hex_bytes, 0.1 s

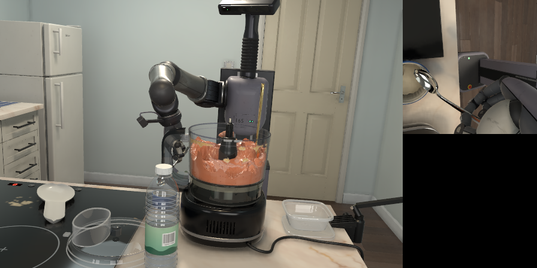R -38 305 1018, 50 78 -37, -19 52 83, 0, tips 15 32 90, 16 42 91, 5 36 56, -8 34 50. Camera 408, 1 21 98, 100 -5 0

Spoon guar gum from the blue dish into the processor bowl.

800800800800800800FFF800800800800800800800800800800800800
